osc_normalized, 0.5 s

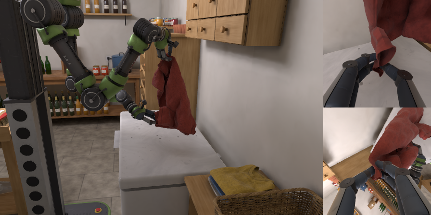R 584 -137 1357, 33 60 -73, -60 -46 -66, 0, tips 0 -8 145, 12 4 147, -12 5 147. L 550 -61 998, 89 -15 -42, -26 -94 -22, 0, tips 0 6 146, 12 -6 147, -12 -5 148. Base. Camera 392 -1234 1484, 14 94 -32, 99 -14 1

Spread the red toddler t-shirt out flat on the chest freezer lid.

[-0.002, -0.003, -0.274, 0.000, 0.000, 0.000, 1.00, 0.000, 0.000, 0.000, 0.000, 0.000, 0.000, 0.000, 0.000, 0.000, 0.000, -0.001, -0.271, 0.000, 0.000, 0.000, 1.00, 0.000, 0.000, 0.000, 0.000, 0.000, 0.000, 0.000, 0.000, 0.000, 0.000, 0.000, 0.000]
